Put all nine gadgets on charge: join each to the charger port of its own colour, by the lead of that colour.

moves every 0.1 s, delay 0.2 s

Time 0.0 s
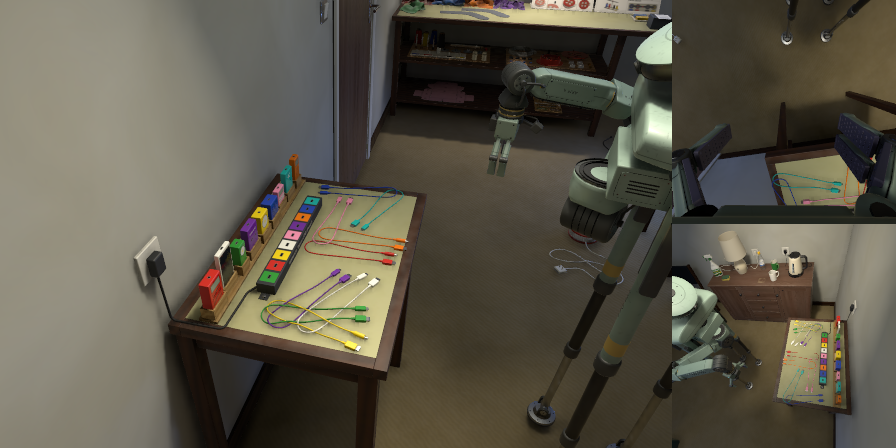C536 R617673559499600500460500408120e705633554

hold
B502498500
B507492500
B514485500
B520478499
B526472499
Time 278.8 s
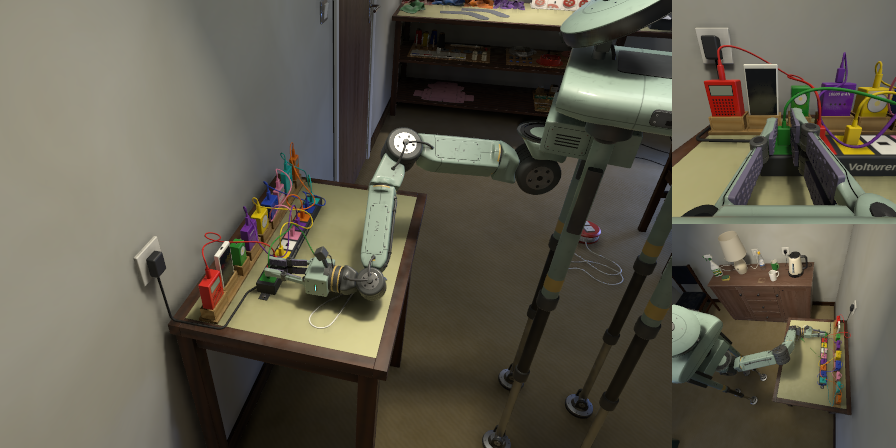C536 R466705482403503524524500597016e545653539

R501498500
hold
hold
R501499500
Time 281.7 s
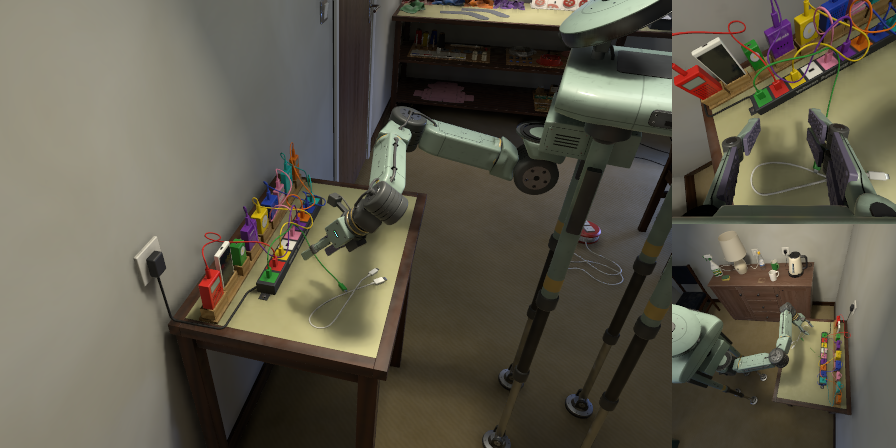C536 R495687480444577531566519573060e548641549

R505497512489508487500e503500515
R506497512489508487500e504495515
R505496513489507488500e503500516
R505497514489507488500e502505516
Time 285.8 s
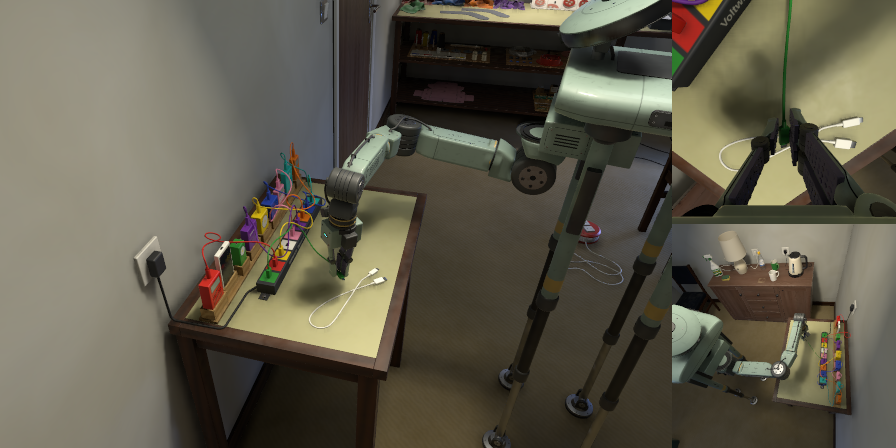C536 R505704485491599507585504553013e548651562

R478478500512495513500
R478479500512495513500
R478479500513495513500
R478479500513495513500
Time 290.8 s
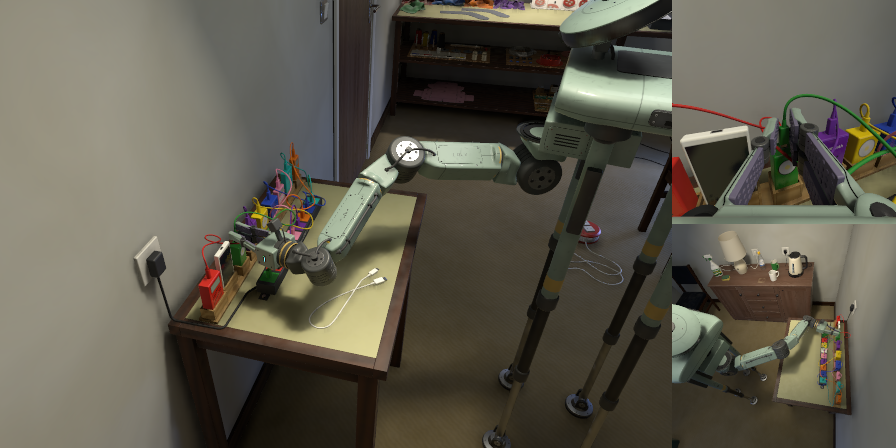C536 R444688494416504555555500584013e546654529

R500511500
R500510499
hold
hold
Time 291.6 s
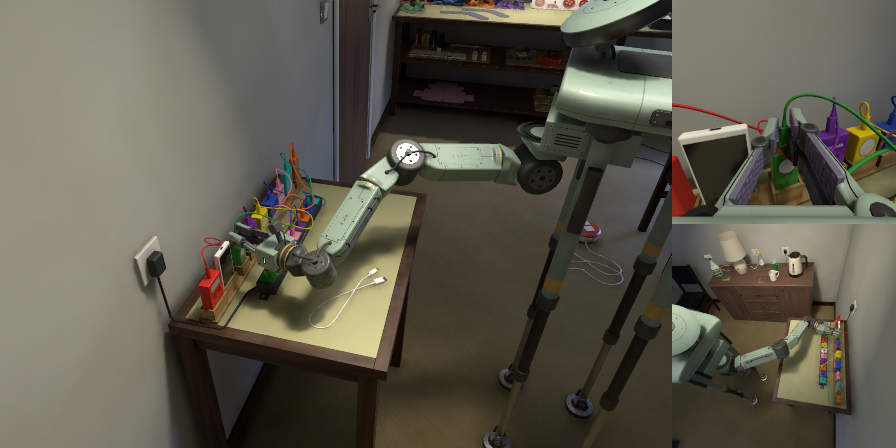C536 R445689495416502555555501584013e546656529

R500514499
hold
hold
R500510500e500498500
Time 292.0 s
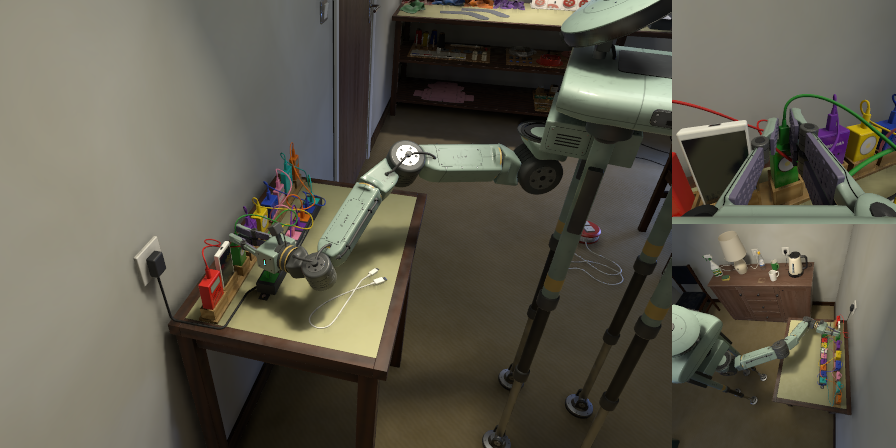C536 R444690495416501555555501584013e546657528

R500505499e501494501
R500500499
R501496499
R501496499499500499500
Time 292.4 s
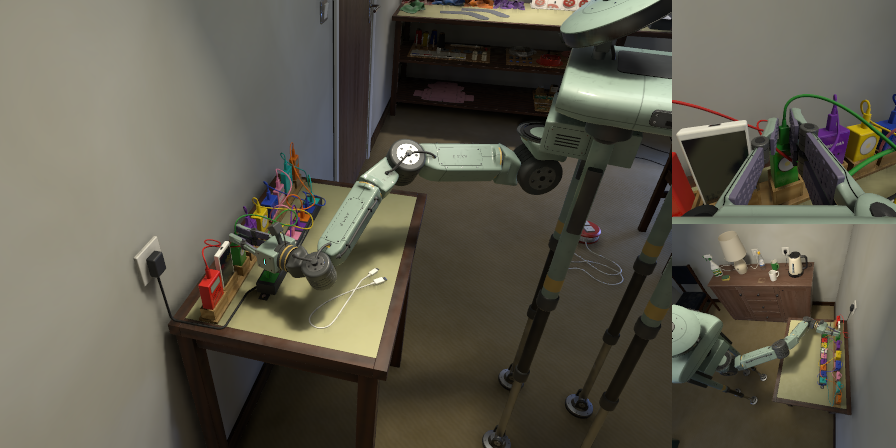C536 R444690495416503555555500584013e546655528

R500497500
hold
hold
R500502500
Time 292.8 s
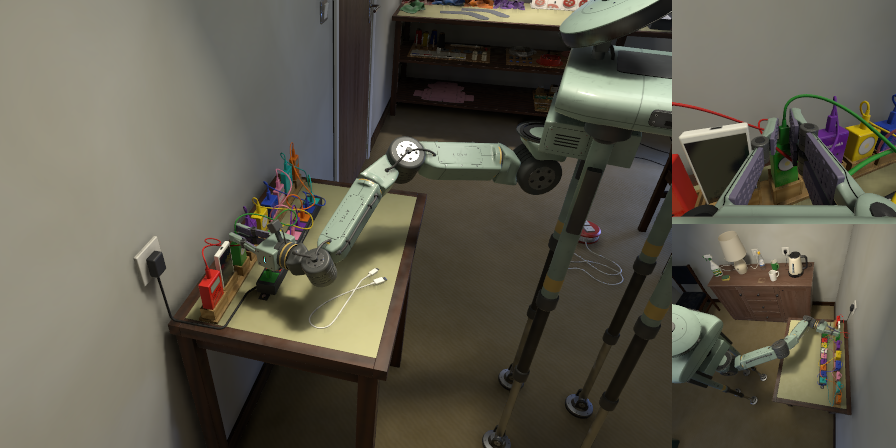C536 R445689494416505555555500584013e546654529

R500504500500500500510
R500504500
hold
hold
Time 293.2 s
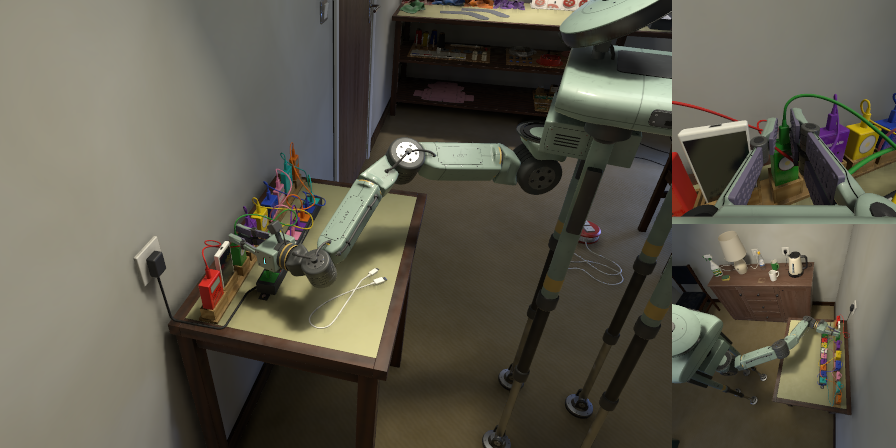C536 R445690494416505555555500584018e546655529

R501500499
R509497494
R518493488
R527487482
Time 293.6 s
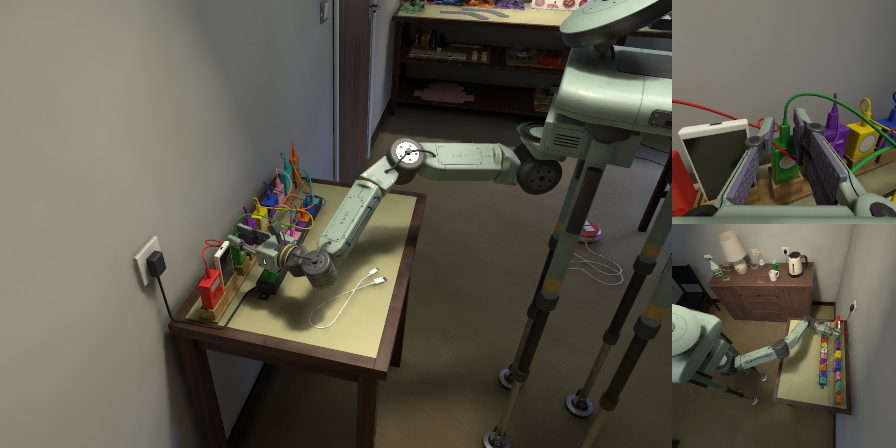C536 R445690494416505555555500584023e546655529

R532483479e503484495
R532481478e504483493
R530479479e505483493
R524481483
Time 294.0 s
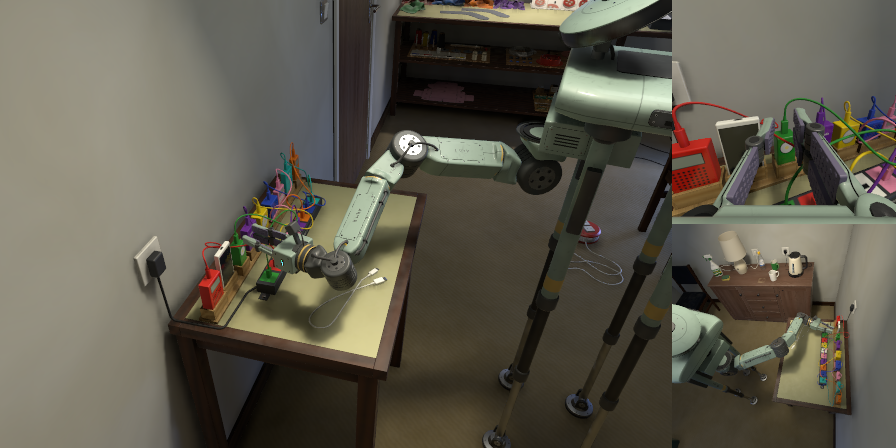C536 R458684486416505554554500584023e547650528

R520485486
R514490490
R509493493
R504496497
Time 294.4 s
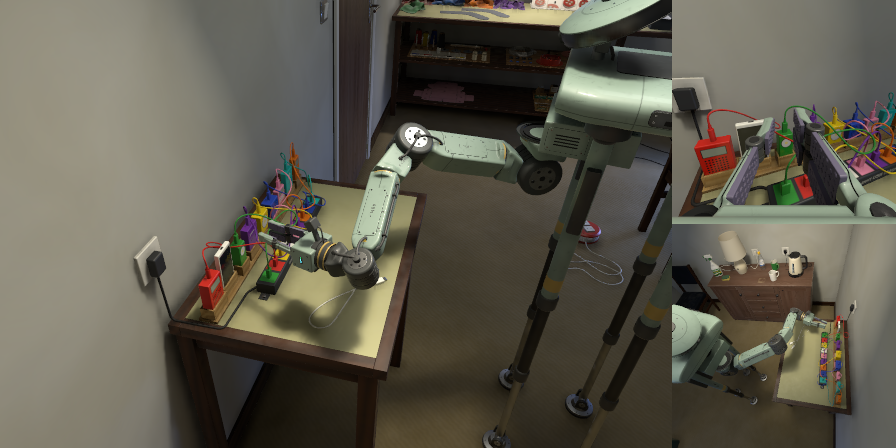C536 R468676479416505554554500584023e548644526

hold
R500500500
hold
hold
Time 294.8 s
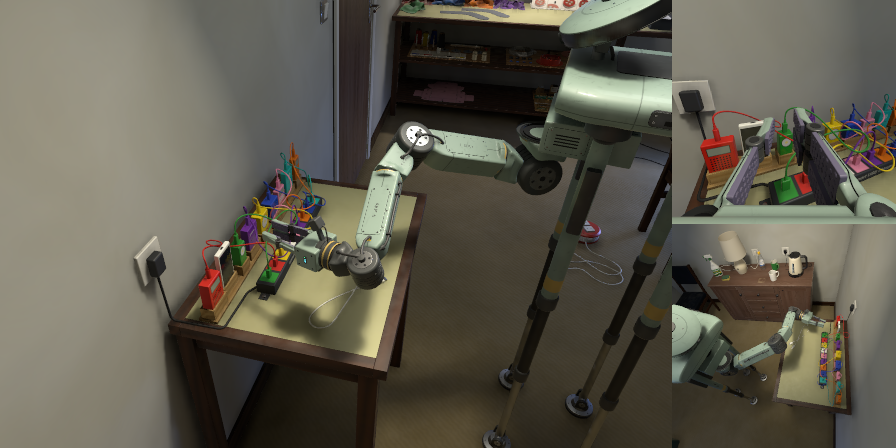C536 R470675478416505555555500584023e549643525

R505502501501497496520
R511505503501494492500
R516506504501492489500
R518507504502491486500
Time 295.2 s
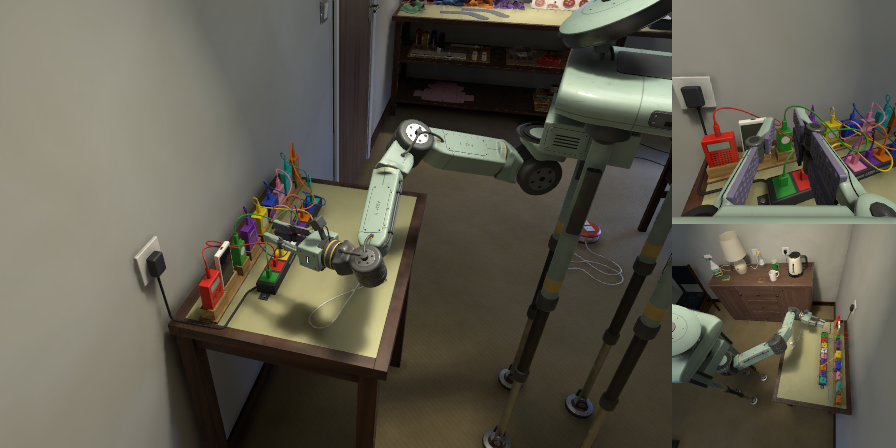C536 R471675478415508552552497585024e549642526

R519508504502490484500
R519508504502490484500e505484527
R518508503502490484500
R517508503502490484500e503496528
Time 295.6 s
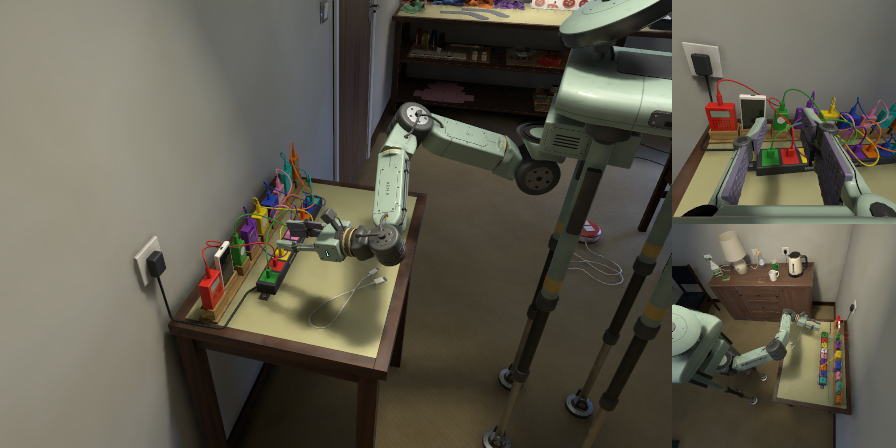C536 R479679480412525540537485592043e550636538

R517508503502489484500e501505530
R516507503502490484500e502504527
R516506503502490484500e503504526
R516507503502489484500e501512526
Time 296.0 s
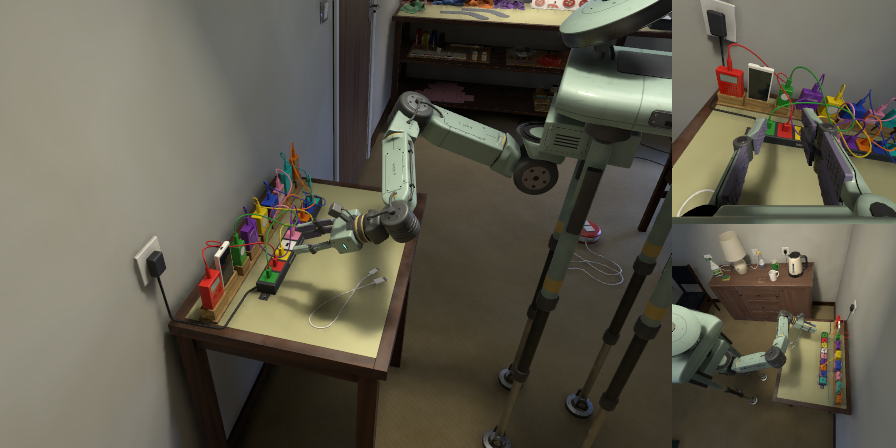C536 R487682482415545527517475595043e551633550

R516508504502490484500e501512523
R516507503502490484500
R516506503502490485500
R517506503502489484500
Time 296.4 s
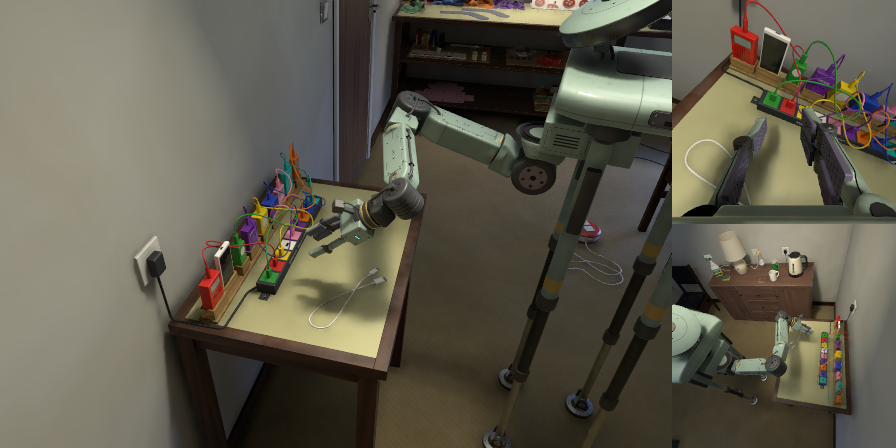C536 R494685483425564516495470595043e551637561

R516507503502489484500
R516507503502490484500
R516507504502490484500
R517506504502489484500
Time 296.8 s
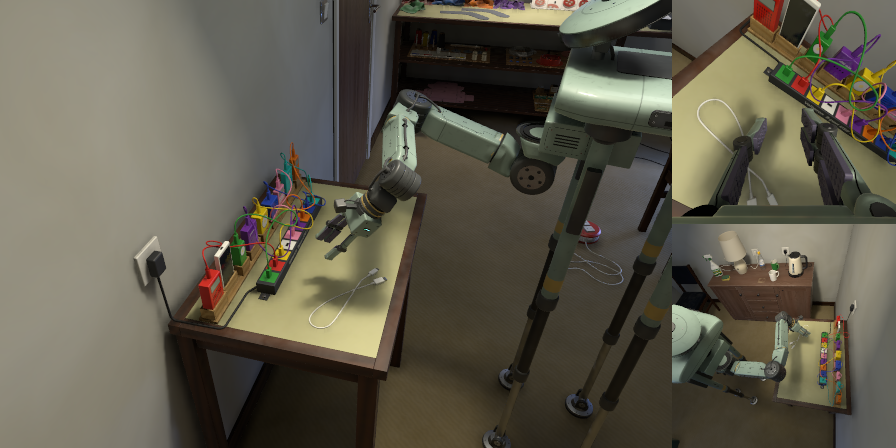C536 R502688485440580508472470591043e553638568

R517506504502489484500
R518507503502490485500
R518507503502490485500
R518507504502490484500e501499502
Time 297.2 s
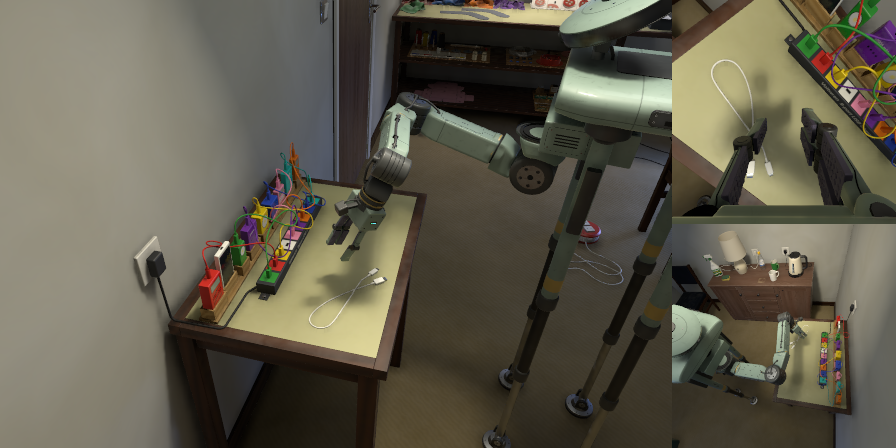C536 R509691487460592502451477584043e553641572

R518508505502490484500e501498502
R518509505502490484500e499506502
R517512505502490485500
R515514505502490486500
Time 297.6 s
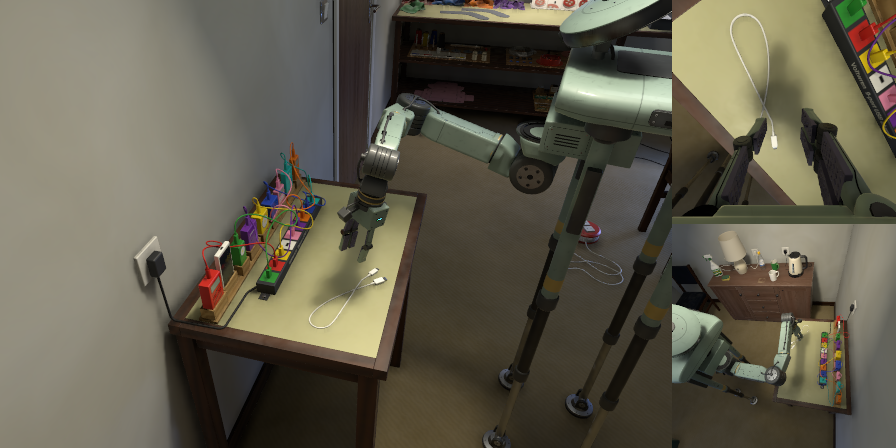C536 R518694489483598501434488574043e553643574

R513516505502492489500
R510516505501496493500
R507514505501498496500
R504511504
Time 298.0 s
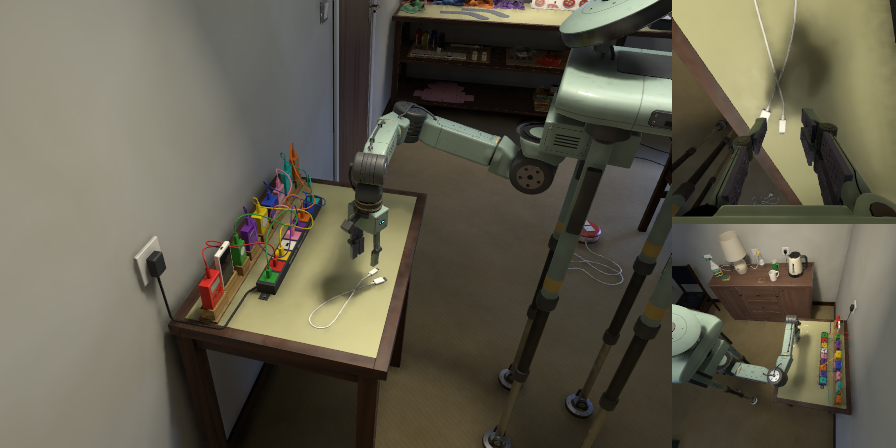C536 R524700491501600503424499565043e552648574

R502507502
hold
hold
hold
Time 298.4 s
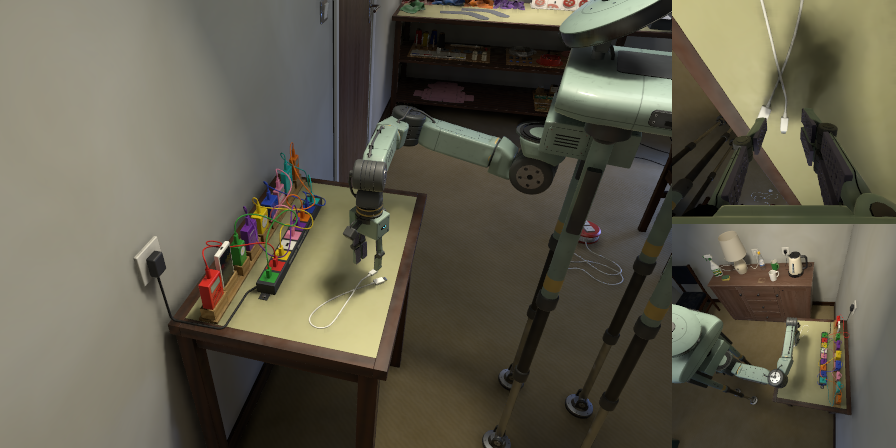C536 R525704492503600503423500564043e552652575

R501510503500504500476e502501505
R502519505500507500500e502504506
R501522505500506500500
R501521503500504500500
R500517501
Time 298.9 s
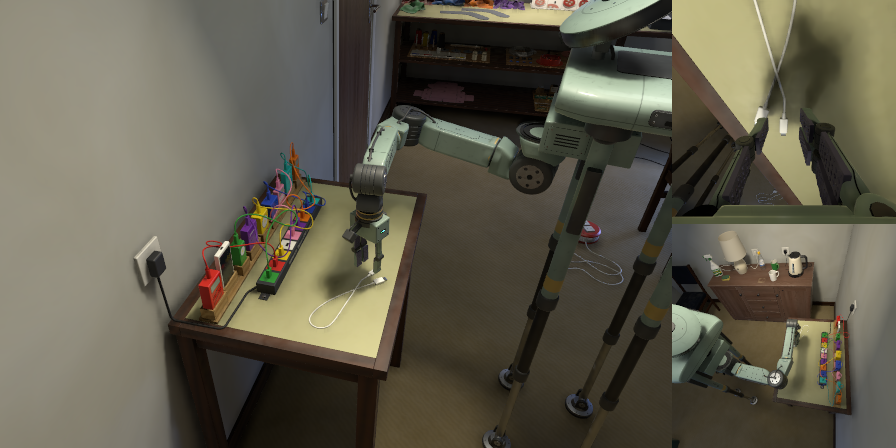C536 R526709493503600503427500568036e552653576

R500511500500501500500
R500505500
hold
R500502500500500500500
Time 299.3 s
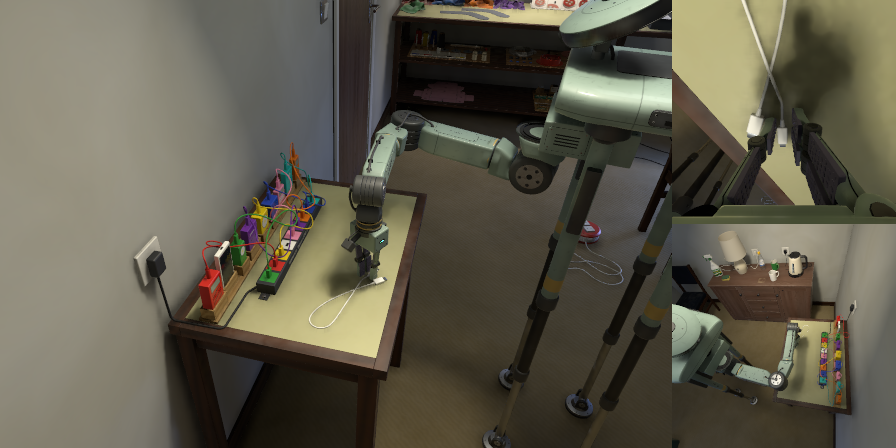C536 R526716494503600503429500571019e552656577

R500502500500500500480
hold
hold
hold
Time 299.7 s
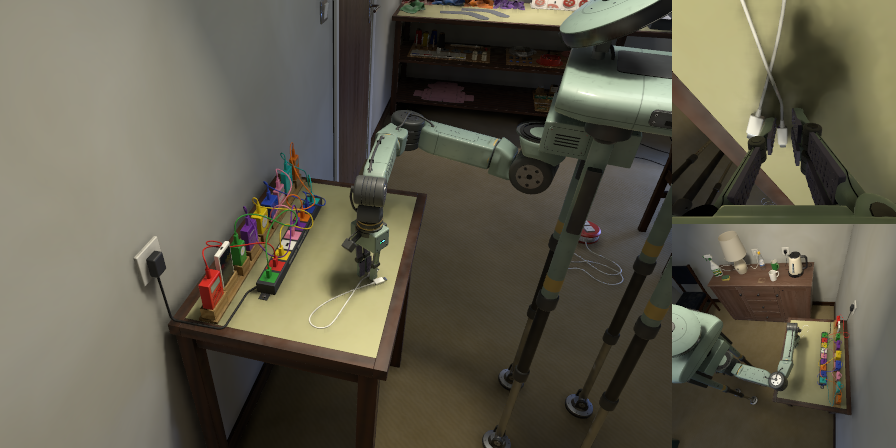C536 R526716494503600503429500571019e552656578

hold
hold
hold
hold
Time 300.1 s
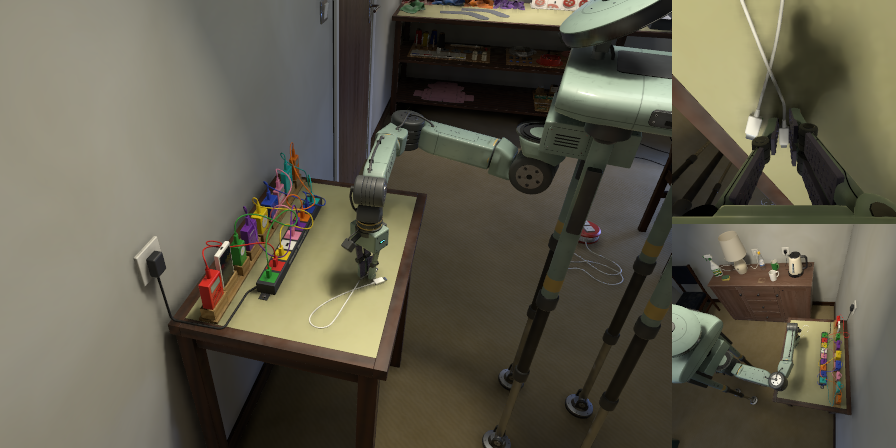C536 R526716494502600503430499571012e552656578

R501489499499501502500
R499476498498503505500e504485504
R492466497497505510500e505479503
R484463494496507514500e506478504
